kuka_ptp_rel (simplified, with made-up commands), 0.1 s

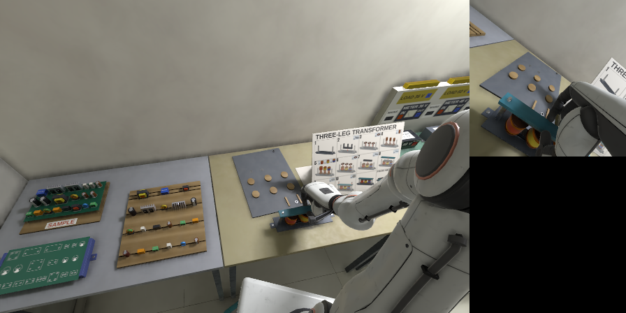R joints 17 18 141 107 31 -158, 504 -18 85, 5 2 -100, 92 39 5, 10, tips 25 44 154, 25 87 156, 9 64 89, -14 61 80, -31 59 73. Torso joints 593. Base. Camera 19 174 859, 67 15 -73, 22 -98 0

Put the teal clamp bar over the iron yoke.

GRIP(9.7)
SET_thumb({thumb_x -0.5, thumb_y -4.0, thumb_z 1.5})
SET_index({index_x -0.5, index_y 4.0, index_z 1.5})
SET_ring({ring_x 1.2, ring_y -0.6, ring_z 0.5})
